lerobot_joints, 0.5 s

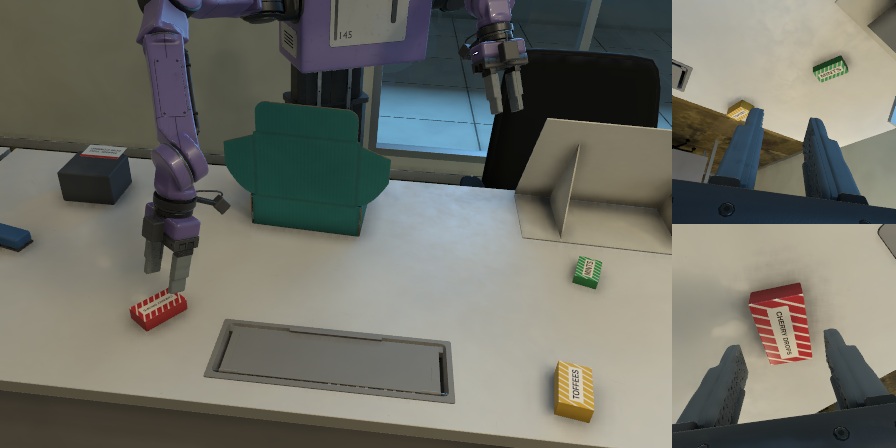R joints 114 52 19 69 -54 -54 87, 541 -572 816, 10 -24 -97, 92 39 -1, 64. L joints 150 21 37 118 -70 -48 91, 525 110 1037, 54 -1 -84, 6 100 3, 35. Torso joints 743. Base. Camera 1419 -652 1483, -76 35 -55, 39 92 4
{"right_j1.pos": 114.3, "right_j2.pos": 51.8, "right_j3.pos": 18.8, "right_j4.pos": 69.5, "right_j5.pos": -54.3, "right_j6.pos": -53.6, "right_j7.pos": 87.0, "right_grip.pos": 68, "left_j1.pos": 150.1, "left_j2.pos": 20.6, "left_j3.pos": 36.8, "left_j4.pos": 118.5, "left_j5.pos": -70.2, "left_j6.pos": -47.8, "left_j7.pos": 90.6, "left_grip.pos": 37, "t1.pos": 743.4, "forward.pos": 0.0, "left.pos": 0.0, "turn_left.pos": 0.0}

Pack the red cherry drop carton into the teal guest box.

{"right_j1.pos": 99.5, "right_j2.pos": 49.8, "right_j3.pos": 26.4, "right_j4.pos": 58.0, "right_j5.pos": -51.2, "right_j6.pos": -49.6, "right_j7.pos": 79.3, "right_grip.pos": 62, "left_j1.pos": 149.9, "left_j2.pos": 20.5, "left_j3.pos": 36.7, "left_j4.pos": 118.4, "left_j5.pos": -70.4, "left_j6.pos": -47.7, "left_j7.pos": 90.8, "left_grip.pos": 37, "t1.pos": 744.6, "forward.pos": -0.1, "left.pos": 0.0, "turn_left.pos": 0.0}
